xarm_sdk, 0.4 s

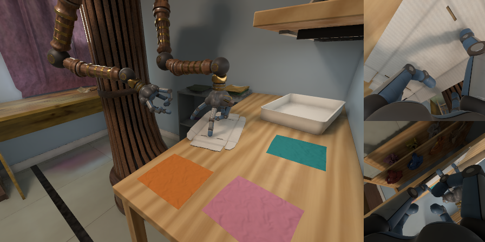R 397 -72 878, 69 32 -64, 58 27 77, 15, tips 0 0 179, 34 0 132, 0 35 132, -34 0 132. L 619 56 817, 0 1 -100, 24 -97 -1, 195, tips 0 117 175, -22 0 138, 0 -106 178, -140 0 161. Base. Camera 1010 -642 1178, -62 68 -40, 75 66 -4
right.set_servo_cartesian([396.9, -71.6, 878.3, 130.0, -0.3, 114.8])
right.set_gripper_position(66)
right.move_thumb(0.0, -0.2, 178.7)
right.move_index(33.9, 0.1, 132.3)
right.move_middle(-0.1, 34.7, 132.4)
right.move_ring(-33.9, 0.2, 132.4)
left.set_servo_cartesian([618.8, 56.3, 817.2, -179.5, -0.2, 14.1])
left.set_gripper_position(850)
left.move_thumb(0.0, 116.5, 175.4)
left.move_index(-22.4, 0.1, 137.6)
left.move_middle(0.5, -105.6, 178.2)
left.move_ring(-139.6, 0.0, 160.9)
base.move(0.0, 0.0, 0.0)

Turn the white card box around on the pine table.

right.set_servo_cartesian([397.0, -71.6, 878.5, 130.0, -0.3, 114.9])
right.set_gripper_position(65)
right.move_thumb(0.0, 0.3, 178.2)
right.move_index(33.8, -0.1, 132.0)
right.move_middle(0.0, 34.9, 132.2)
right.move_ring(-34.1, -0.1, 132.2)
left.set_servo_cartesian([619.4, 56.2, 814.8, -180.2, -0.1, 14.2])
left.set_gripper_position(806)
left.move_thumb(0.0, 109.7, 178.4)
left.move_index(-21.8, 0.1, 138.1)
left.move_middle(-3.3, -99.2, 181.5)
left.move_ring(-139.3, 0.0, 161.0)
base.move(0.1, 0.0, 0.0)
